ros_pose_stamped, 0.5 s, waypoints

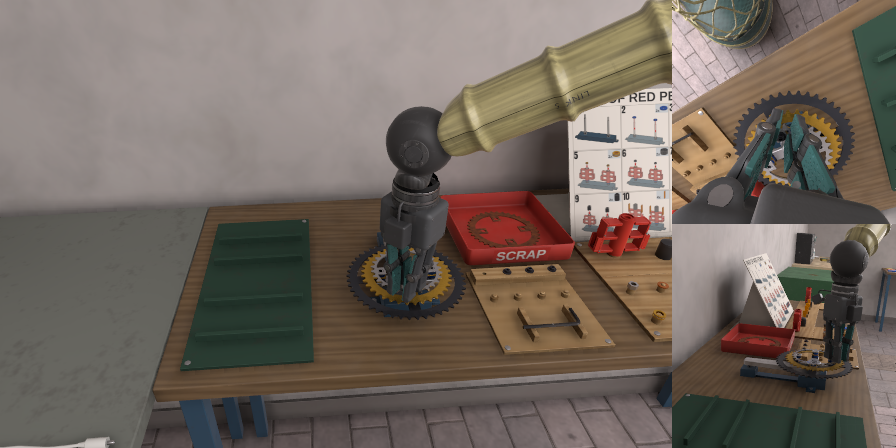R 625 -7 94, 1 1 -100, 82 58 1, 15. Camera 119 229 558, 81 -20 -55, -25 -97 -2
pose: {position: {x: 0.6252, y: -0.0073, z: 0.0936}, orientation: {x: 0.460, y: 0.888, z: 0.004, w: 0.001}}
gripper: {position: 0.0148}

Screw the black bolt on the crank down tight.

pose: {position: {x: 0.6199, y: -0.0216, z: 0.0932}, orientation: {x: -0.053, y: 0.999, z: 0.001, w: 0.004}}
